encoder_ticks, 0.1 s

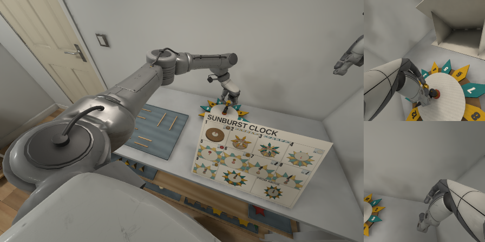R joints 99 53 -74 72 -98 71 -128, 760 -132 1264, 1 14 -99, 99 -10 0, 17, tips 16 28 122, 18 74 124, 7 47 80, -11 44 72. L joints 77 40 -77 56 125 -64 -70, 758 169 964, 0 0 -100, 0 100 0, 3, tips 17 -37 122, 19 -66 124, 7 -47 73, -11 -45 65. Torso joints 789. Base. Head 35 48. Camera 122 45 1485, 54 38 -75, 57 -82 0
3179,2651,1201,2867,932,2854,589,17,16,28,122,18,74,124,7,47,80,-11,44,72,2927,2503,1177,2688,3470,1316,1256,3,17,-37,122,19,-66,124,7,-47,73,-11,-45,65,789,0,0,2048,2447,2596

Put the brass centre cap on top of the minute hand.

3190,2650,1198,2856,941,2859,581,17,16,28,122,17,73,123,6,47,80,-11,43,72,2928,2502,1179,2684,3471,1313,1254,0,18,-39,121,19,-63,122,7,-47,72,-11,-44,65,779,0,0,2048,2448,2596
